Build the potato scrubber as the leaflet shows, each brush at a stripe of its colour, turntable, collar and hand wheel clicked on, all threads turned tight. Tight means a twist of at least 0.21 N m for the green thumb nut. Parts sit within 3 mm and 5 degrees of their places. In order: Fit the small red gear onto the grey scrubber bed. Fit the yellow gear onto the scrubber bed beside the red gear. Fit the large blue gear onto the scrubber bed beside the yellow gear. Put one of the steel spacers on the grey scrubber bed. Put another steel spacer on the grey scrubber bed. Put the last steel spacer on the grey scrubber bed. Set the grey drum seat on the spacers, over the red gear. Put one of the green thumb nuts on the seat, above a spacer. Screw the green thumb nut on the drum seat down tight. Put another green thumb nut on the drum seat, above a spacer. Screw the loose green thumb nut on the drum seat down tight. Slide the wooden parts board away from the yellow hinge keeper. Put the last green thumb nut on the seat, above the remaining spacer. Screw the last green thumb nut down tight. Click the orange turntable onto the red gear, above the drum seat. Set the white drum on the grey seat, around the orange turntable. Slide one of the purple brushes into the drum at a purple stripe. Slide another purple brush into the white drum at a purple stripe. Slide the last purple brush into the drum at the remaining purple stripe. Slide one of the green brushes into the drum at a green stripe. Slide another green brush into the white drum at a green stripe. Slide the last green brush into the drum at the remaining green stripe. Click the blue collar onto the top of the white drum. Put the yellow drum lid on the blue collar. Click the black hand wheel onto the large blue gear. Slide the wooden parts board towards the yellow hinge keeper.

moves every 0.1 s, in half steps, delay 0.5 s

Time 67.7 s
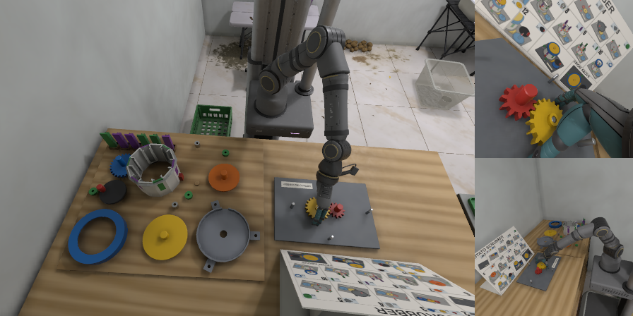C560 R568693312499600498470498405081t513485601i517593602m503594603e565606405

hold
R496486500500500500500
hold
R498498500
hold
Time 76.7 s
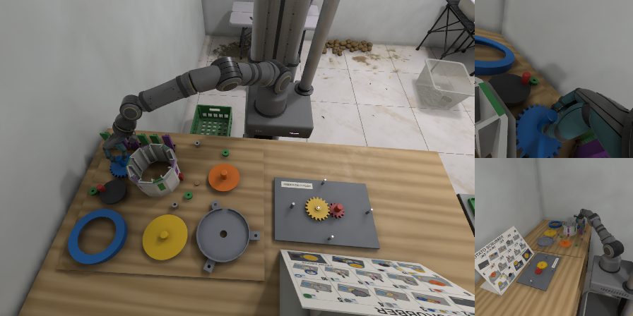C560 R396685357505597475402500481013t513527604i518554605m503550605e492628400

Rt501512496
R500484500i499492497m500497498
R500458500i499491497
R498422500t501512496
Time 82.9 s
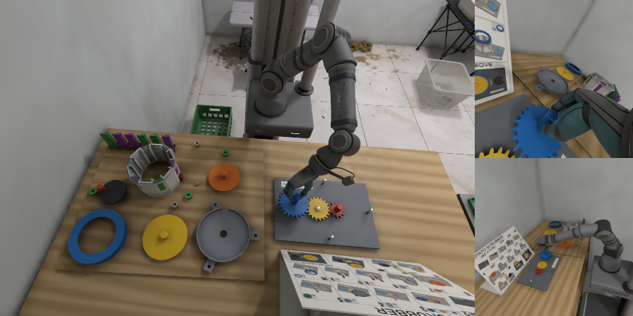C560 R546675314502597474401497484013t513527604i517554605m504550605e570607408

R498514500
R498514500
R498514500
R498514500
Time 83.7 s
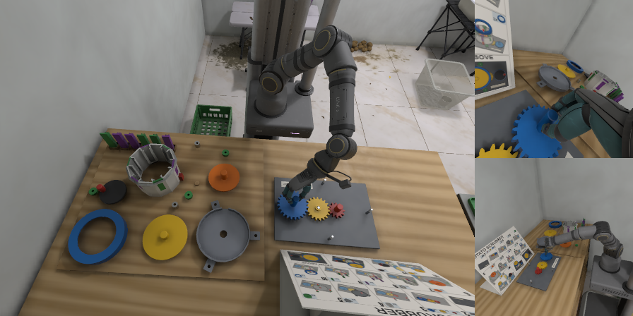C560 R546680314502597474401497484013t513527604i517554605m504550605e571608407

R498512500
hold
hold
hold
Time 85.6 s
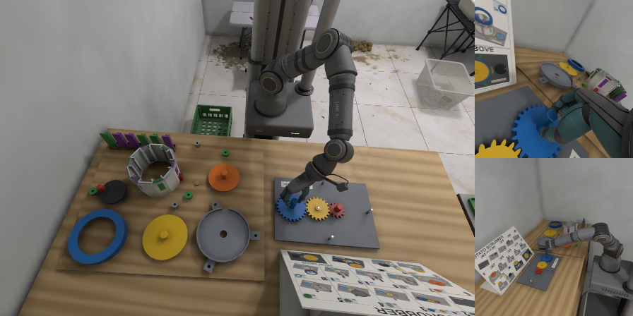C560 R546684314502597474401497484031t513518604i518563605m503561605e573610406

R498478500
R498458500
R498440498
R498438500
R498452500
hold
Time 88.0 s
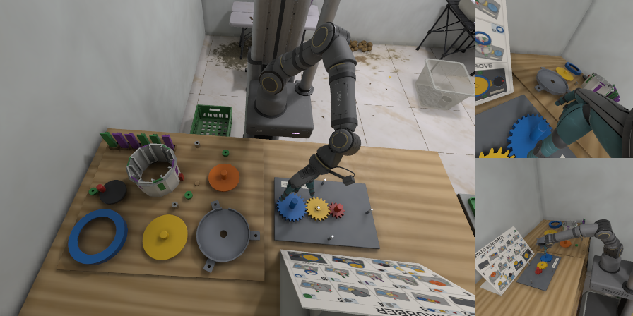C560 R546674314502597474401497484060t513489603i513589604m505536563e570606408

R384472521502512498500t500512500i500487500
R366472535502514498500t500507500i500494500
R360472545502516500500t500506500i500495500
R358476553502516500500
R360476557502518500500t500503500
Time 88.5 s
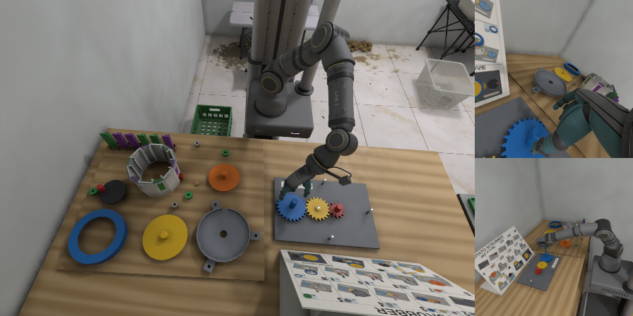C560 R542672314501597475401497485040t513502605i513574605m505536563e569606408

R362478561502518500500t500499500i500501500
R363478563502518500500t501512498i501488498m500500498
R365480565502518500500t500502500i500499500m500500499
R365482569502518500500t501512498i501490498
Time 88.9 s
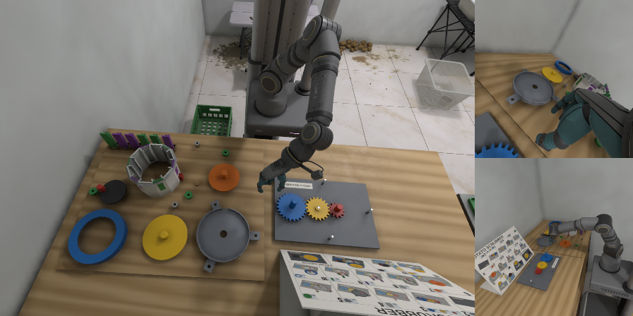C560 R523668319500597476400498493027t513511605i513565605m505536563e562602409

R367484571502518500500t499497501i499506501m500500501
R367484573502516500500
R369486573502516500500
R369488575502518500500
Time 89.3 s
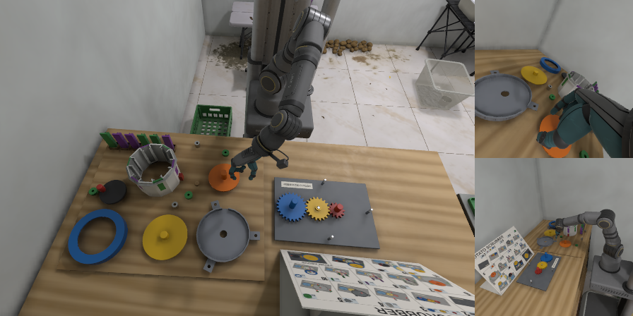C560 R499664330498597477400499503016t513518604i513558604m505536562e553598413

R371490579502518498500
R371492581502518498500
R371494583502518500500
R373498583502518500500
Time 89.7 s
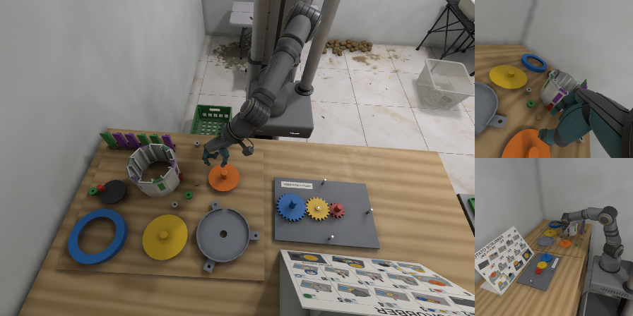C560 R479662341496597478401499512021t513516605i513563605m505536562e546596415

R375502585502518500500
R379508589502518500500
R381516593502516500500
R387528595502516500500
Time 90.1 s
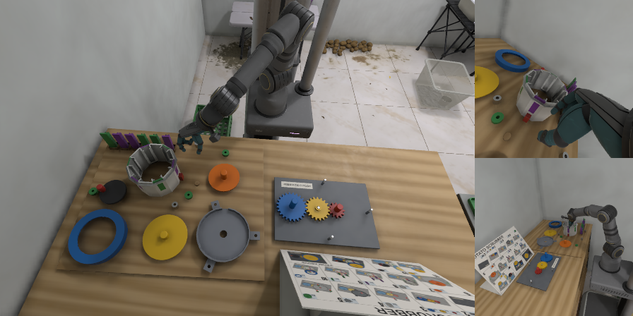C560 R459661353496598479402500521022t513516605i513564605m505536562e541596413

R395544595502516500500
R409564593502516500500
R431586581502512500500
R455602564
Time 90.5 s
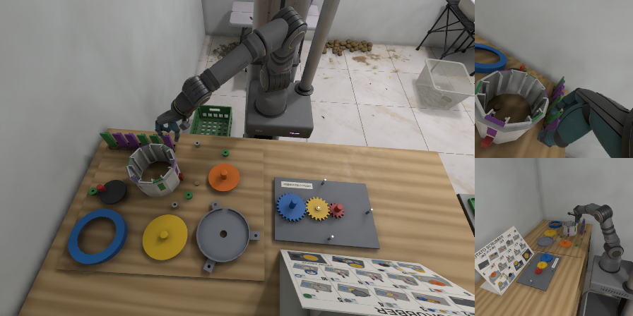C560 R443661364494598481404500529022t513516605i513564605m505536562e537598410

R476600540500504500500
R490584522
R498554510
R502528504500502500500
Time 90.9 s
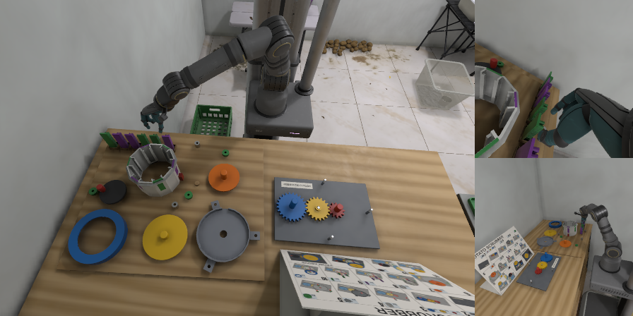C560 R426670380493598482407500537022t513516605i513564605m505536562e526602404

hold
hold
hold
hold
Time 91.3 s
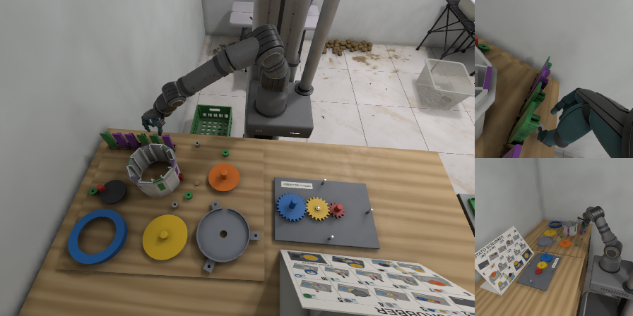C560 R423683385493598483408500539022t513516605i513564605m505536562e522605401

hold
hold
R500500498
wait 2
R500514498
R498530496500498502500
R498542496
R498542496
R500532498
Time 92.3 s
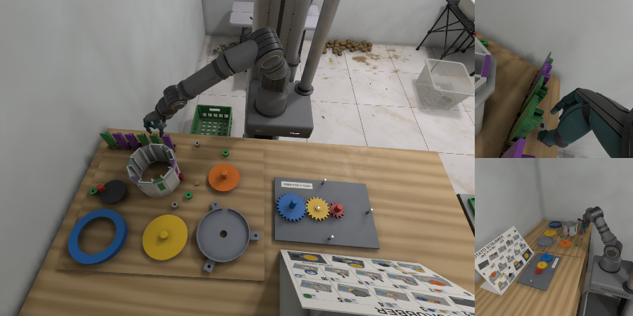C560 R423685385493598483408500540022t513516605i513564605m505536562e521606400

R500518500
hold
hold
hold
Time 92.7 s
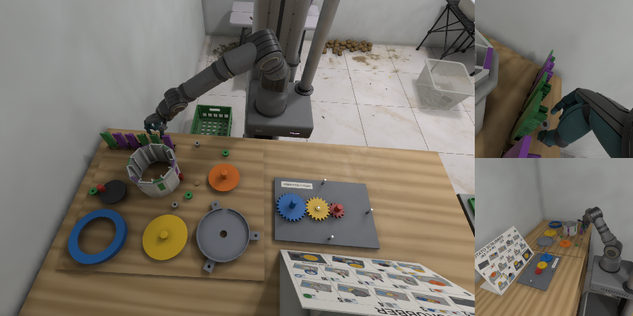C560 R423689385492598483408500539022t513516605i513564605m505536562e520607398

Rt500505500i500497500
Rt500507500i500495500
hold
Rt500506500i500495500
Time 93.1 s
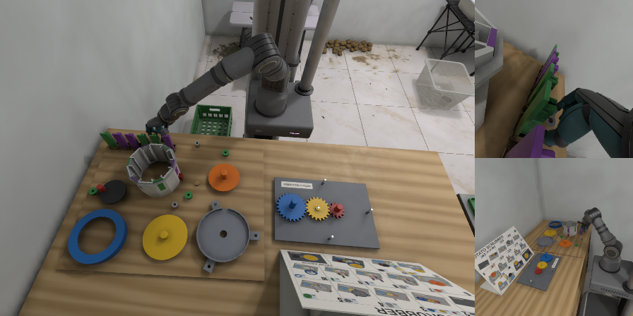C560 R423692385492598482408499539022t513516605i513564605m505536562e519608397

Rt500505500i500495500
Rt500505500i500495500
Rt500505500i500495500
Ri500495500
Rt500506498i501495499m500500499
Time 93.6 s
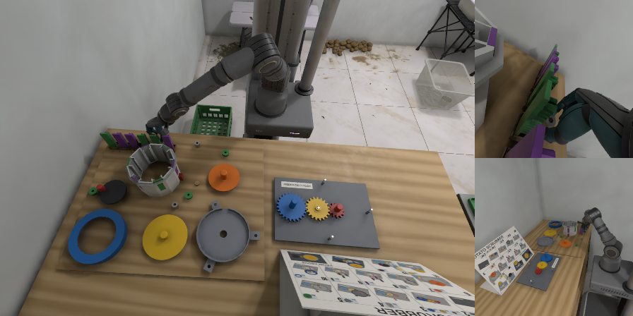C560 R423692385492598482408499539014t513522605i513560605m505536562e519608397

Rt501512496i502489497m500500498
Rt502517493i503484494m500500497
hold
Rt501516494i502483494m500500497
Rt502516495m500500497
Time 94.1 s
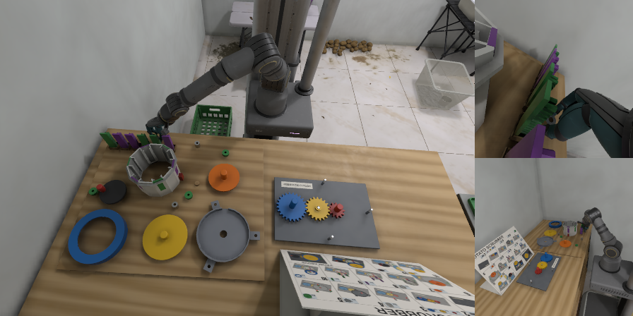C560 R423692385492598482408499539008t513526605i512555606m505536562e519608397

hold
Rm500500497
hold
hold
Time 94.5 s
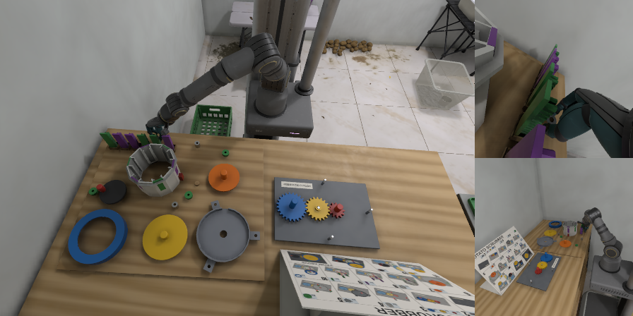C560 R423692385492598482408499539005t513528604i513554605m505536560e519608397

R504474504m500500498
R512448508
R538420516500494500500
R568410519500490500500m500501498
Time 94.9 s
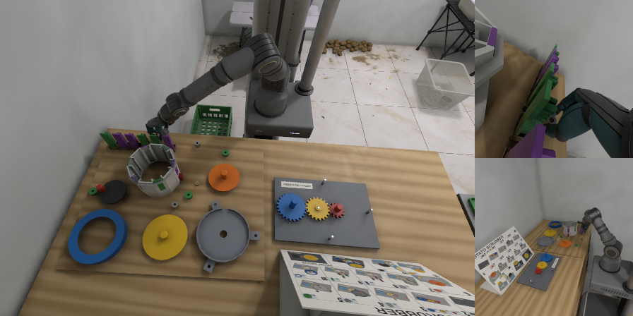C560 R423692385492598482408499539005t512528604i513554605m506537556e519608397

R586422515500486500500
R592440507500484498500
R588456497500484498500
R582468491500484498500
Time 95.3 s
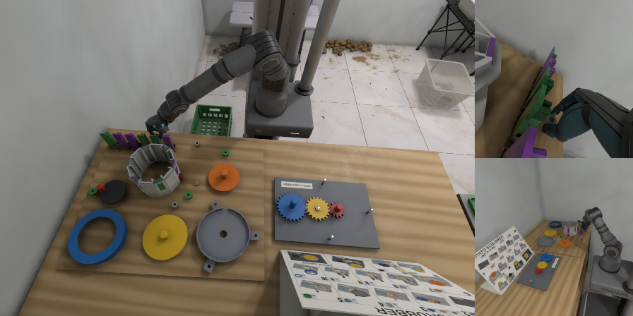C560 R423688386492598482408499539005t512528604i513554605m506537554e520607398

R576476487500486498500
R572482485502486498500
R570482481502486498500
R580478475502484498500
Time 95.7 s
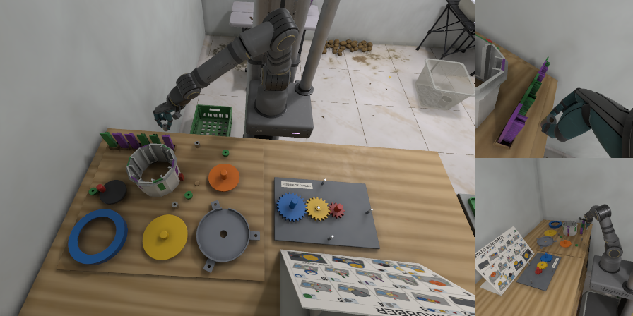C560 R437675388493598482405499531005t512528604i513554605m506538553e534597412

R600470465500480500500
R620466455500476500500
R632462445498472500500
R638464439498472498500
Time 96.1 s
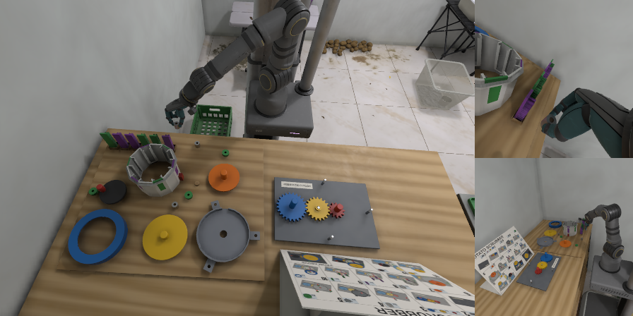C560 R447672386495598481403499525005t512528604i513554605m506538552e540594420

R637468435498470498500
R637470431500470498500e582536553
R635474427500470500500e566534555
R633476425502470498500
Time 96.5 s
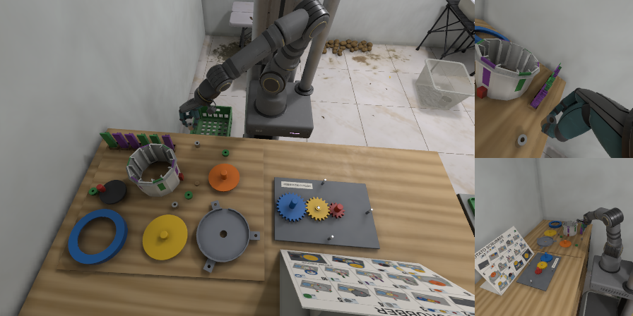C560 R462668381496598482401499515005t512528604i513554605m506538552e554596420

R633478421502470498500
R631478417502470498500
R631480415500470500500
R629484413500470500500e512508518
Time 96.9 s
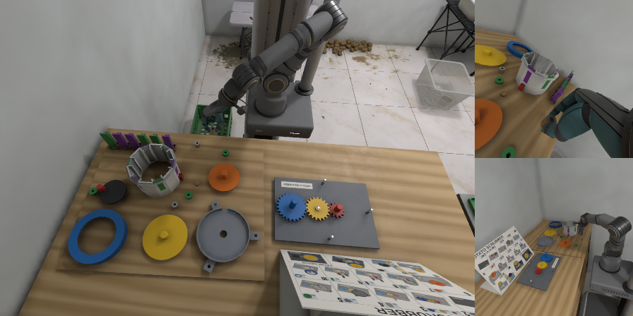C560 R483663372499598480400499500005t512528604i513554605m506538552e571601427

R627486411500470498500
R625488407500470498500
R621490405500470498500
R621492401500470498500e488492474
